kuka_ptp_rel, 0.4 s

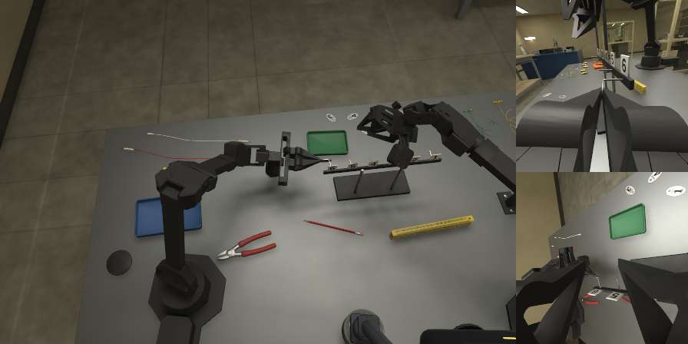R joints 46 31 52 17 58 -136, 462 18 236, 25 62 -74, 5 -77 -63, 38. L joints 20 22 114 103 72 33, 416 138 147, 2 -100 -8, -99 -1 -16, 0. Camera -143 178 1094, 47 11 -87, 11 -99 -7

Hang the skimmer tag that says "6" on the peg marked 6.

L: PTP_REL {A1 0.36, A2 -0.01, A3 0.02, A4 -0.05, A5 0.04, A6 0.00}
L: GRIP(0.0)
